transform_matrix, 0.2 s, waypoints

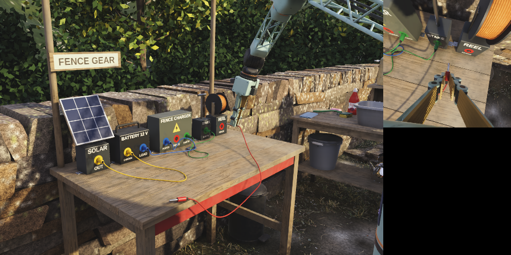R 969 -455 110, 26 5 -96, 13 -99 -2, 13. Base. Camera -50 941 514, 67 -70 -25, -72 -69 1
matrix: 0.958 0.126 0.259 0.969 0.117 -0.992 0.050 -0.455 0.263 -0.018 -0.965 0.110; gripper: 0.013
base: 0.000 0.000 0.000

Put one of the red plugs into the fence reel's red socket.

matrix: 0.961 0.024 0.277 0.990 0.022 -1.000 0.008 -0.502 0.277 -0.002 -0.961 0.092; gripper: 0.000
